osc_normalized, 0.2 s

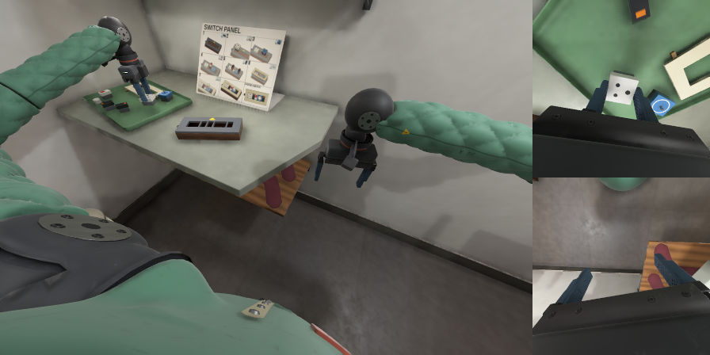R 531 -12 807, -2 -1 -100, -21 98 0, 110. L 618 818 866, 0 0 -100, 88 47 0, 44. Base. Camera 131 38 1197, 61 27 -74, 41 -91 0

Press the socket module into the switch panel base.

[0.000, 0.000, 0.000, 0.000, 0.000, 0.000, -1.00, -0.028, -0.143, 0.178, 0.011, 0.005, -0.014, 0.39, 0.000, 0.000, 0.000]
